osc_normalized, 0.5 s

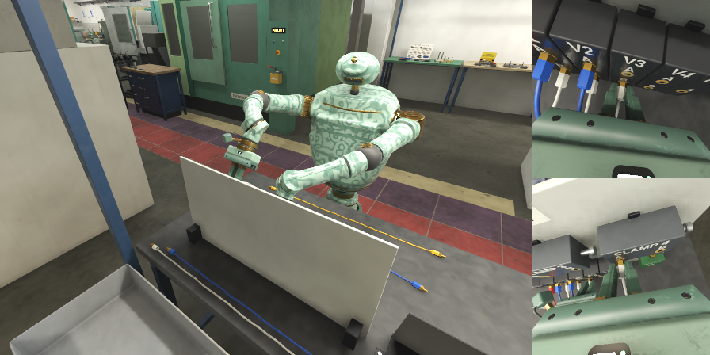R 729 -133 240, 63 0 -78, -1 -100 -1, 15. L 728 12 70, 63 1 -78, 1 -100 -1, 15. Base. Camera 1228 394 701, -68 -52 -52, -60 80 -1

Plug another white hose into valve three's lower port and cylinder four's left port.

[-0.053, 0.004, -0.001, 0.000, 0.000, 0.000, 1.00, -0.054, -0.004, -0.007, 0.000, 0.000, 0.000, 1.00, 0.004, 0.000, 0.001]
